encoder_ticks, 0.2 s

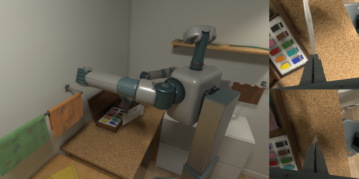R joints 70 26 -83 119 71 -96 -4, 494 -64 200, 5 1 -100, -100 -6 -5, 2. L joints 96 32 -115 125 78 -70 8, 481 128 200, 5 1 -100, -100 -6 -5, 2. Torso joints 881. Base. Camera -311 785 910, 66 -61 -44, -67 -74 4
2850,2349,1102,3397,2853,956,2006,2,3137,2410,739,3467,2933,1255,2139,2,881,0,0,2048

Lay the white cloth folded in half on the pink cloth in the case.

2872,2382,1111,3349,2849,983,1893,0,3146,2363,753,3399,2952,1250,2151,1,879,0,0,2048
